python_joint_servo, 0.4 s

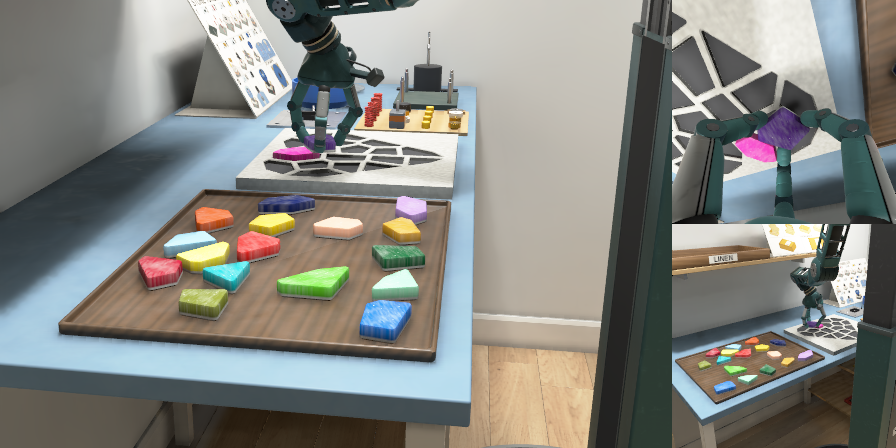R joints 24 17 66 -33 -101 -55, 398 -203 73, 9 -4 -100, 85 53 5, 47, tips 0 -31 152, 27 16 152, -28 16 152. Torso joints 834. Base. Camera 262 1184 395, 8 -94 -32, -100 -8 0
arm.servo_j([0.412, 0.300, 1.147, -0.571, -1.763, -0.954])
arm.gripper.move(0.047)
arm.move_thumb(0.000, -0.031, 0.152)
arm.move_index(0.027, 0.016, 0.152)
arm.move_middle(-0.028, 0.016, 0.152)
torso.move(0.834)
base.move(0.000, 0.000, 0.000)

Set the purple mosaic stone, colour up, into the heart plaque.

arm.servo_j([0.461, 0.430, 0.933, -0.517, -1.757, -0.761])
arm.gripper.move(0.032)
arm.move_thumb(0.000, -0.026, 0.151)
arm.move_index(0.021, 0.014, 0.150)
arm.move_middle(-0.021, 0.013, 0.150)
